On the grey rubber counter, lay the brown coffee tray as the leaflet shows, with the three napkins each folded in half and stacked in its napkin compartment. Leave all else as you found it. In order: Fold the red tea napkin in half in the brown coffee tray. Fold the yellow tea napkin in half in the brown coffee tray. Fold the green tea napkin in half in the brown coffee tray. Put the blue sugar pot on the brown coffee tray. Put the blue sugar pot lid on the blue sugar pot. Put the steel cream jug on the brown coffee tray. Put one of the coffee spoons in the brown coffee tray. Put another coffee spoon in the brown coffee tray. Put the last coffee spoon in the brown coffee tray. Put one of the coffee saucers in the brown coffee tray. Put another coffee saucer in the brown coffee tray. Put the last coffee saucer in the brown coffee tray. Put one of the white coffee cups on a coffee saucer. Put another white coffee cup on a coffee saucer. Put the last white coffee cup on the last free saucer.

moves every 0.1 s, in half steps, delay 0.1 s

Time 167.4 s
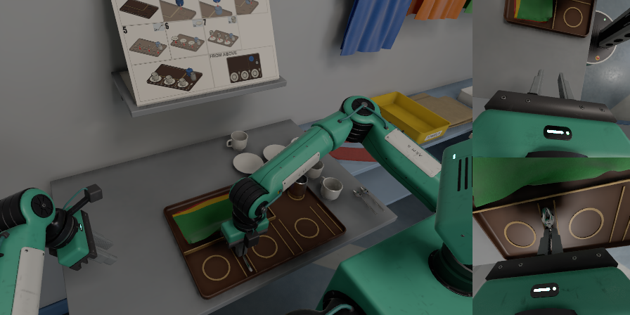C541 R518687368500600500588500547004e589611424 L443656345542588523547501412030e447631246

R502514500
hold
hold
R504498499
hold
R502498502500500502509
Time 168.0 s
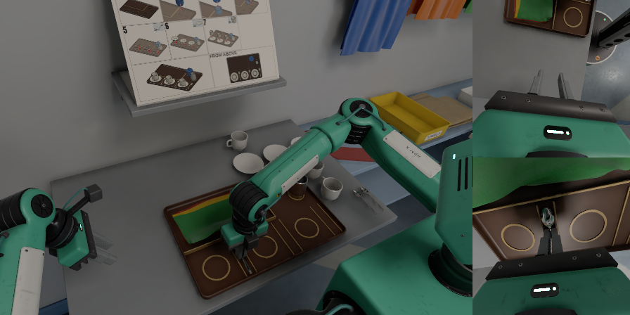C541 R518689369500600500588500547004e588613424 L443656345542588523547501412030e447631246

R502498500
R502498500500500500500
hold
hold
hold
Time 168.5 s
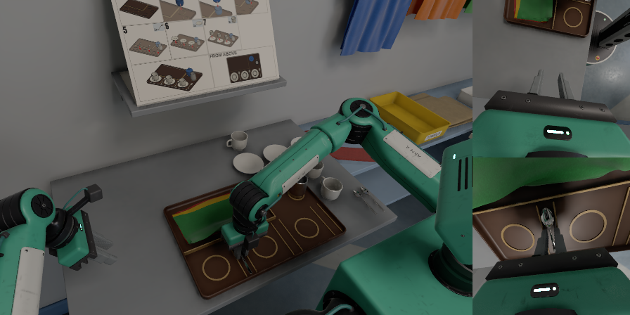C541 R518689369500600500588500547013e589613424 L443656345542588523547501412030e447631246

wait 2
R504488499
R504476499500500500503
R502470500
R502472500
R502482500
hold
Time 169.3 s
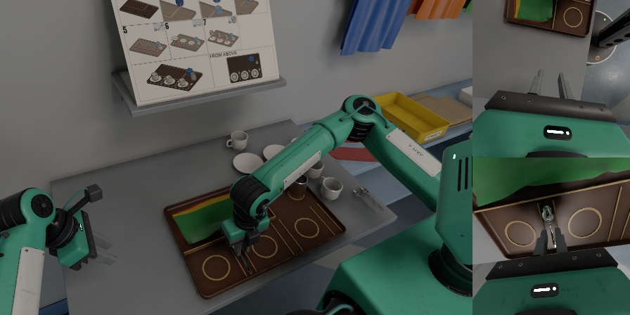C541 R518684369500600500588500547016e589610424 L443656345542588523547501412030e447631246

hold
hold
R516490507
R533484517500500500504
R551482527
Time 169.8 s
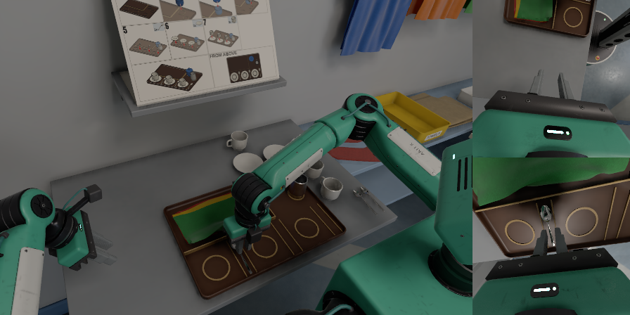C541 R520683370500600500588500547018e590610425 L443656345542588523547501412030e447631246

R565484533
R573490535
R576496538e571492535
R577500540e575490532
R579498540
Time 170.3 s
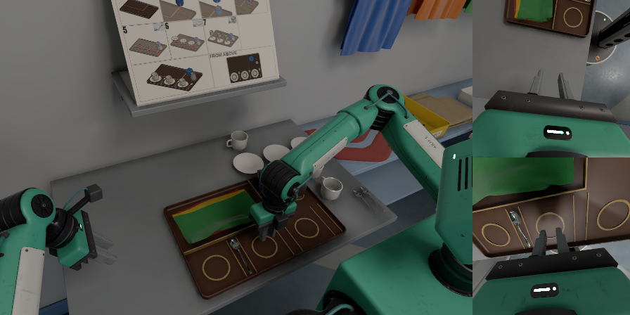C541 R537680379500600500588500547020e607607434 L443656345542588523547501412030e447631246

R581498541
R583498543
R585500542
R585500542e596500517
R585498542
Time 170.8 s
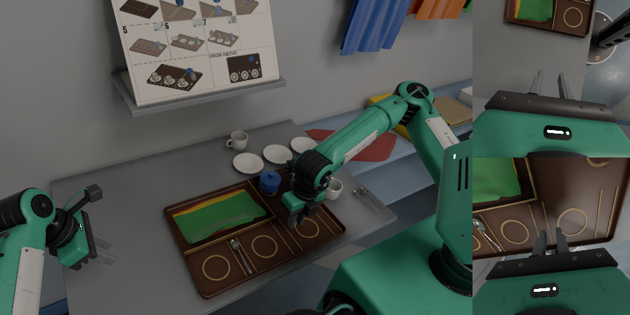C541 R558680390500600500588500547020e630607442 L443656345542588523547501412030e447631246

R586498544
R586498544
R586498544e608506496
R583498543
R583498543
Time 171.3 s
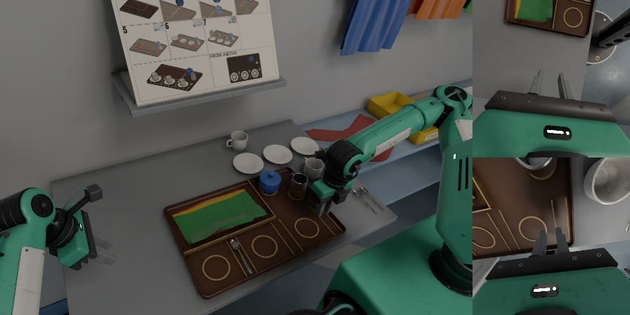C541 R580680402500600499588501547020e659608443 L443656345542588523547501412030e447632246

R583500543
R583500541
R581500539e599516466
R579498540e596516460
R579500540e590520455
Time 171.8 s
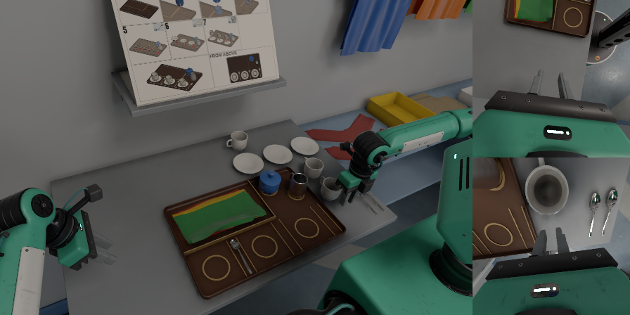C541 R601680413500600499588501547020e688613437 L443656345542588523547501412030e447631246

R579504540502502500500
R579514540
R572524537
R548528524500502498500
R523526511
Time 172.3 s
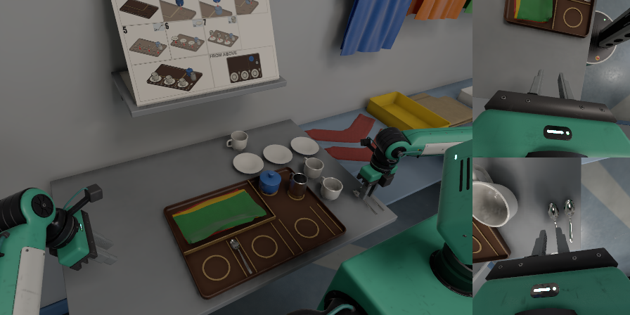C541 R620684423499600500589501546020e711621424 L443656345542588523547501412030e447632246

R505524503
R502524500502500500500
R502520498
R502514498
hold
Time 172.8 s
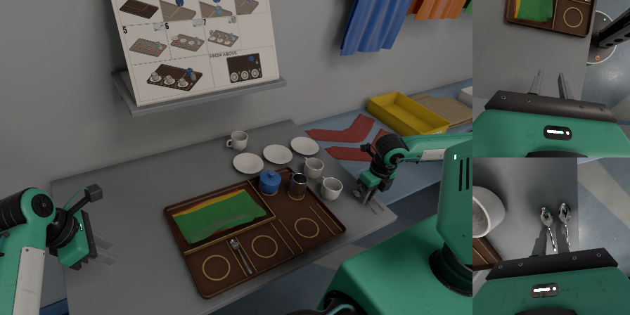C541 R621690423500600500589500546020e713624422 L443656345542588523547501412030e447632247

hold
hold
R502500500500500500497
R502500500500500500497
R502498500500500500497
hold
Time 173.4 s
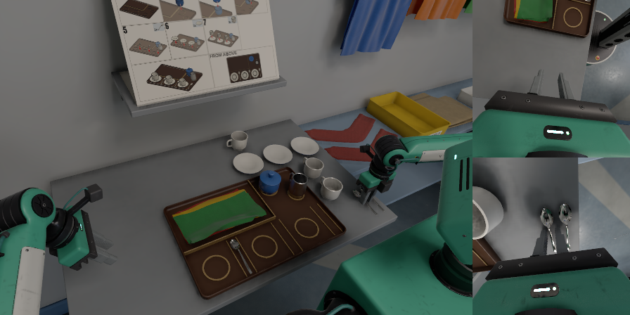C541 R621691424500600500589500546017e713624423 L443656345542588523547501412030e447632247

R500498498500500500497
hold
R502500500500500500497
hold
R502500500500500502497
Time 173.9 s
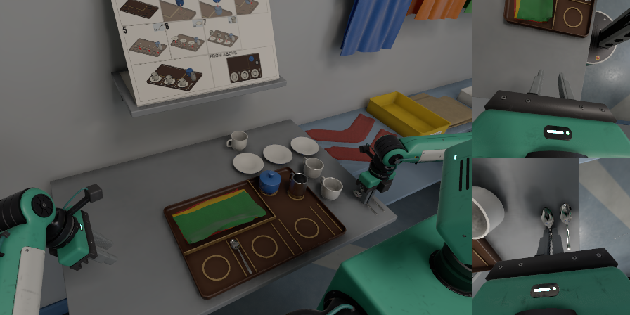C541 R621691424500600500589500546006e713624423 L443656345542588523547501412030e447632247

hold
R502498498500500500500
hold
hold
R502500500500500500506
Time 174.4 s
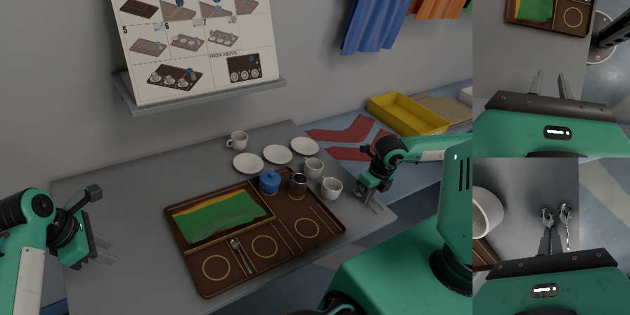C541 R621691423500600500589500546004e713624423 L443656345542588523547501412030e447632247

hold
hold
hold
hold
R502484498
R501470496e500484498
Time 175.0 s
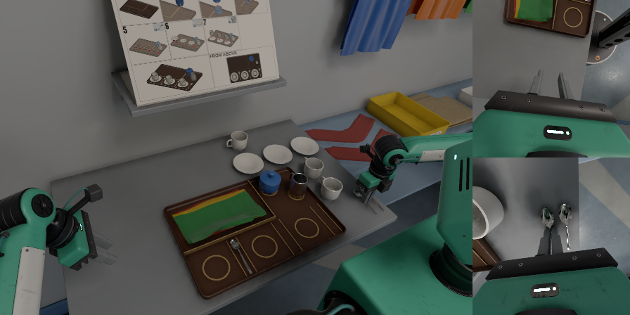C541 R621691423500600500589500546004e713624423 L443656345542588523547501412030e447632247

R500456490
R496450482
R480448467
R461452453500498500500
R443466447
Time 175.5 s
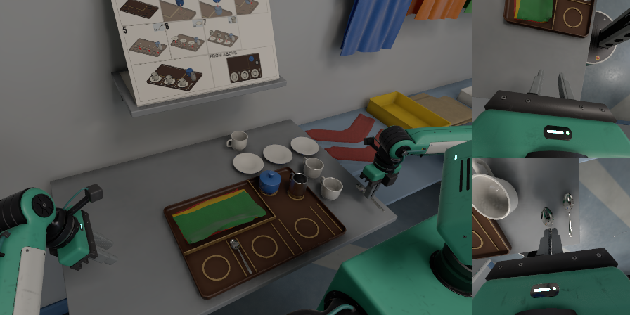C541 R618679418500600500589500546004e712620423 L443656345542588523547501412030e447632247

R431482450e419460551
R422492454e401460553
R416496455e392464551
R413498458e385470544
R411500460e383474536
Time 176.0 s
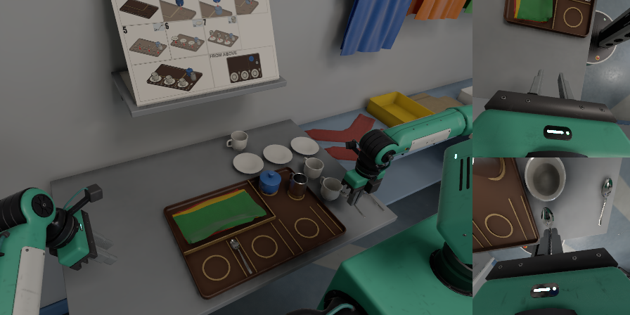C541 R599675406501600500589499546004e688610436 L443656345542588523547501412030e447631246

R409502459498500502500e377480528
R407504459e375484520
R405506460e376488513
R405508462e379494507
R412510464e387500499
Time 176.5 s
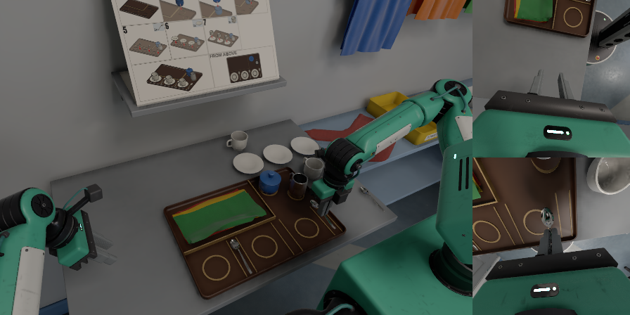C541 R574676396501600500589499546004e655604442 L443656345542588523547501412030e447631246

R419510467
R432512472
R445514475
R458520479
R467524483
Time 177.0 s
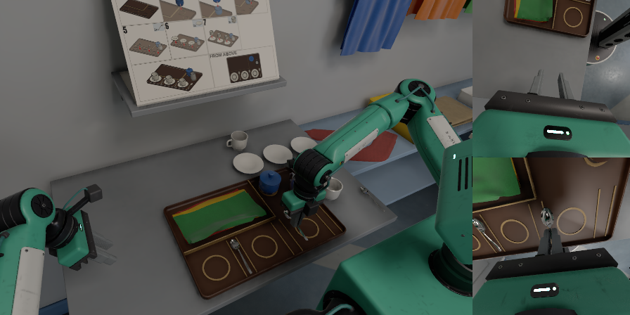C541 R555680388501600500589500546004e630605441 L443656345542588523547501412030e447631246

R479522488
R490518492
R497508497
hold
hold
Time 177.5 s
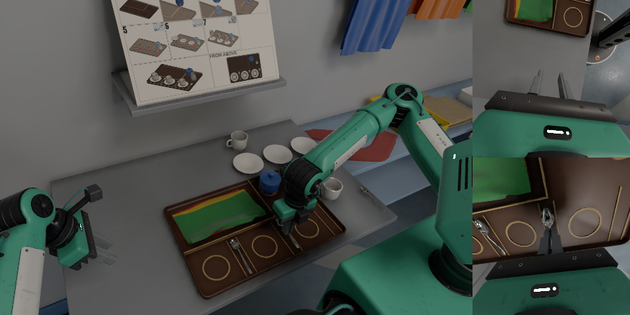C541 R551685386500600500589500546004e622608440 L443656345542588523547501412030e447631246

R504504499
R504510499
R504514499
R502514500
R502514500e494506499
R502512500e496500499
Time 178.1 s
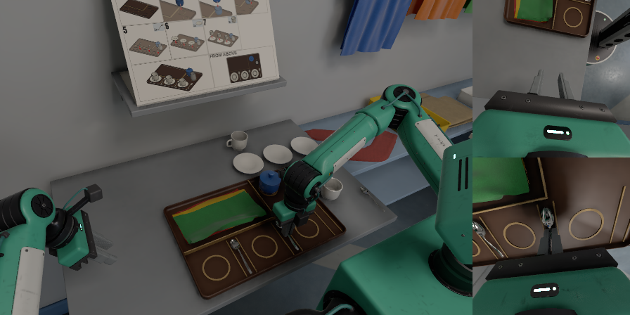C541 R551687386500600500589500546004e622609440 L443656345542588523547501412030e447631246

R504506499e498502500
hold
hold
R502500500
hold
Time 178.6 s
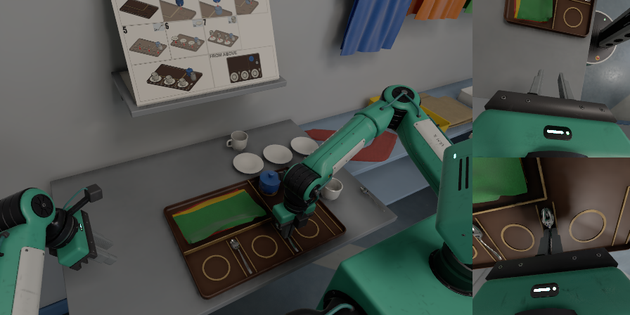C541 R551689386500600500589500546004e622610440 L443656345542588523547501412030e447631246

hold
R502498500500500500510
R502498500500500500509
hold
hold
